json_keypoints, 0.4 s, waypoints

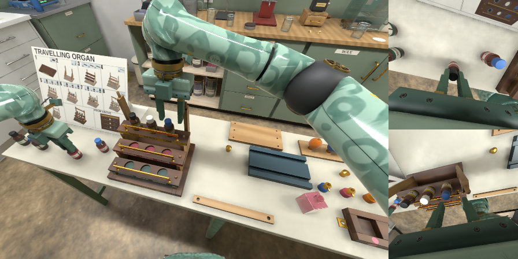R 473 64 215, -16 5 -99, -22 -98 -1, 42. L 474 444 64, 0 0 -100, -23 -97 0, 19. Base. Head 0 50. Camera 172 0 518, 64 0 -76, 0 -100 0
{"right": {"points": [492.0, 58.3, 333.8, 480.0, 94.6, 215.8, 466.3, 33.8, 215.0]}, "left": {"points": [473.8, 443.9, 184.3, 469.6, 425.2, 64.2, 478.6, 463.4, 64.4]}, "base": [0.0, 0.0, 0.000], "head": [0.000, 0.871]}

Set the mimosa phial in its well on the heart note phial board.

{"right": {"points": [462.1, -25.6, 327.4, 451.7, 9.8, 209.0, 438.0, -51.0, 208.5]}, "left": {"points": [474.6, 442.6, 187.2, 472.3, 433.2, 67.2, 476.8, 452.7, 67.2]}, "base": [0.0, 0.1, 0.000]}
